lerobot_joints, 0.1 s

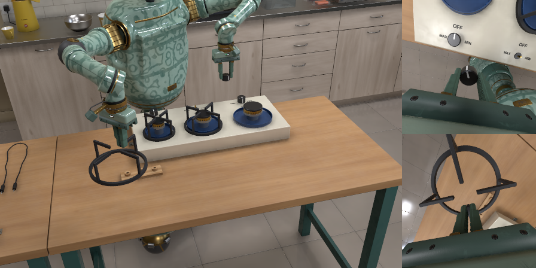R joints 124 63 -124 59 -109 108 -139, 494 -571 239, 0 1 -100, -99 -13 0, 7. L joints 114 35 -110 125 123 -88 77, 366 123 176, 0 0 -100, -58 -82 0, 34. Torso joints 356. Base. Camera 1408 -1228 947, -56 63 -53, 76 65 -4
{"right_j1.pos": 123.8, "right_j2.pos": 62.6, "right_j3.pos": -124.3, "right_j4.pos": 59.1, "right_j5.pos": -108.5, "right_j6.pos": 107.8, "right_j7.pos": -139.4, "right_grip.pos": 6, "left_j1.pos": 114.1, "left_j2.pos": 35.1, "left_j3.pos": -109.9, "left_j4.pos": 125.0, "left_j5.pos": 122.9, "left_j6.pos": -88.5, "left_j7.pos": 77.2, "left_grip.pos": 31, "t1.pos": 355.8, "forward.pos": 0.0, "left.pos": 0.0, "turn_left.pos": 0.0}

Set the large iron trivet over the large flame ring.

{"right_j1.pos": 124.3, "right_j2.pos": 62.5, "right_j3.pos": -124.4, "right_j4.pos": 59.5, "right_j5.pos": -109.0, "right_j6.pos": 108.2, "right_j7.pos": -139.2, "right_grip.pos": 0, "left_j1.pos": 112.7, "left_j2.pos": 25.3, "left_j3.pos": -107.5, "left_j4.pos": 122.3, "left_j5.pos": 123.4, "left_j6.pos": -87.2, "left_j7.pos": 77.1, "left_grip.pos": 21, "t1.pos": 355.9, "forward.pos": 0.0, "left.pos": 0.0, "turn_left.pos": 0.0}
